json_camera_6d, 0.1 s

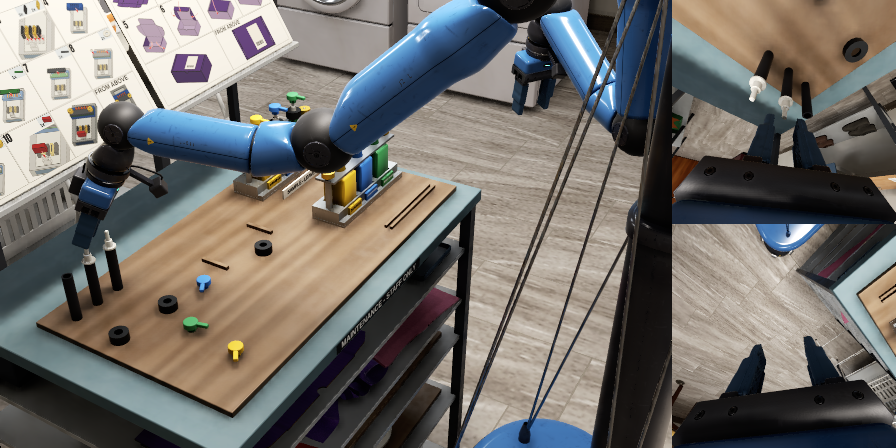R 410 -253 1819, -3 75 66, -92 24 -32, 53. L -423 17 1454, -41 76 50, -4 54 -84, 28. Base. Camera 941, -3 -84 -54
{"right": {"position": [0.410, -0.253, 1.819], "rotation": [0.397, 0.611, -0.685, -0.917, 0.240, -0.317], "gripper": 0.053}, "left": {"position": [-0.423, 0.017, 1.454], "rotation": [0.913, 0.363, 0.186, -0.041, 0.536, -0.843], "gripper": 0.028}, "base": [0.000, 0.000, 0.000]}

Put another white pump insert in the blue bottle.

{"right": {"position": [0.410, -0.253, 1.819], "rotation": [0.397, 0.611, -0.685, -0.917, 0.240, -0.317], "gripper": 0.053}, "left": {"position": [-0.421, 0.034, 1.467], "rotation": [0.913, 0.364, 0.186, -0.042, 0.536, -0.843], "gripper": 0.028}, "base": [0.000, 0.000, 0.000]}
